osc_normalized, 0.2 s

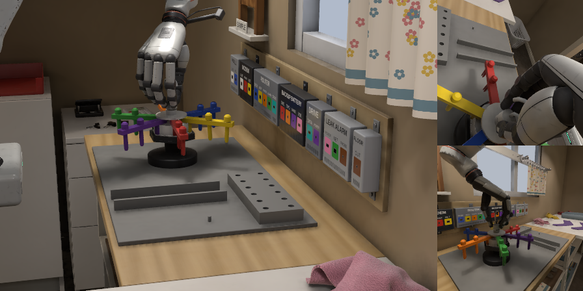R 572 31 178, 1 -1 -100, -54 -84 0, 20, tips 21 44 176, 30 84 178, 6 87 178, -17 81 173, -39 84 155. Base. Camera 243 -1760 583, 23 93 -28, 97 -24 0

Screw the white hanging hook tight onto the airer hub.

[-0.014, -0.003, 0.001, 0.007, 0.000, -0.596, 0.91, 0.000, 0.000, 0.000, 0.000, 0.000, 0.000, 0.000, 0.000, 0.000, 0.000, 0.000, 0.000, 0.000, 0.000, 0.000, 0.000, 0.000, 0.000]
